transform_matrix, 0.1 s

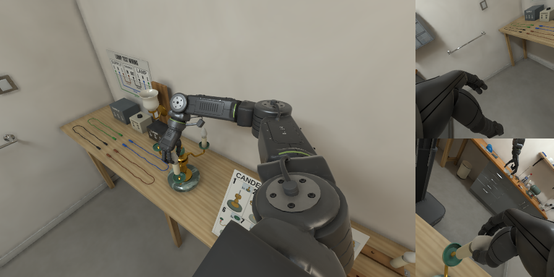R 476 -349 1102, 0 -2 -100, -7 100 -2, 24, tips 13 19 104, 20 56 105, 5 57 105, -9 36 47, -18 35 43. L 403 301 1098, 0 -27 -96, -100 -1 0, 65, tips 13 -1 104, 20 -78 106, 5 -78 105, -8 -34 55, -18 -33 50. Base. Head -53 41. Camera 104 -67 1595, 45 -60 -66, -79 -61 0
right matrix: -0.998 -0.070 -0.002 0.476 -0.070 0.997 -0.020 -0.349 0.003 -0.020 -1.000 1.102; gripper: 0.024; thumb: 0.013 0.019 0.104; index: 0.020 0.056 0.105; middle: 0.005 0.057 0.105; ring: -0.009 0.036 0.047; little: -0.018 0.035 0.043
left matrix: 0.014 -1.000 0.002 0.403 -0.961 -0.014 -0.275 0.301 0.275 0.002 -0.962 1.098; gripper: 0.065; thumb: 0.013 -0.001 0.104; index: 0.020 -0.078 0.106; middle: 0.005 -0.078 0.105; ring: -0.008 -0.034 0.055; little: -0.018 -0.033 0.050
base: 0.000 0.000 0.000
head: -0.919 0.721

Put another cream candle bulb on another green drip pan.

right matrix: -0.998 -0.070 0.001 0.469 -0.070 0.997 -0.017 -0.350 0.000 -0.017 -1.000 1.086; gripper: 0.009; thumb: 0.014 0.034 0.100; index: 0.019 0.048 0.103; middle: 0.005 0.049 0.103
left matrix: 0.014 -1.000 0.002 0.403 -0.962 -0.014 -0.274 0.300 0.274 0.001 -0.962 1.098; thumb: 0.013 -0.001 0.105; index: 0.020 -0.077 0.105; ring: -0.009 -0.034 0.055; little: -0.017 -0.033 0.050
